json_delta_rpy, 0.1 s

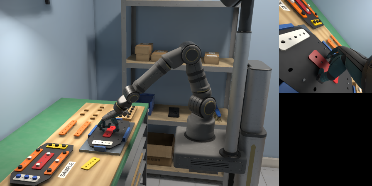R 484 108 40, -1 1 -100, 100 -1 -1, 25, tips 14 13 91, 13 65 92, 5 36 60. Base. Camera 155 1283 608, 15 -94 -30, -99 -16 1

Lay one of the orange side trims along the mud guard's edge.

{"arm": {"position": {"x": 7.9, "y": -0.9, "z": 4.8}, "grip": 0.30}}
